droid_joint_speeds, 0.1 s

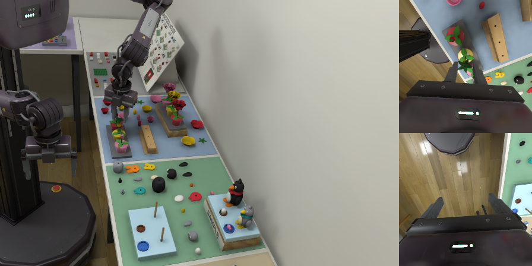R joints -10 2 -2 117 5 -107 43, 389 -224 174, 0 0 -100, 71 71 0, 110. L joints 61 51 -99 117 -69 -30 77, 309 178 121, -1 0 -100, 96 27 -1, 35. Torso joints 877. Base. Camera 1048 -773 975, -32 74 -59, 85 49 16

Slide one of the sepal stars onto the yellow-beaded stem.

[0.00, 0.00, 0.00, -0.01, 0.00, 0.01, 0.00, 0.00, 0.06, -0.02, -0.17, -0.07, 0.16, 0.00, -0.07, 0.71, 0.003, 0.000, 0.000, 0.00]
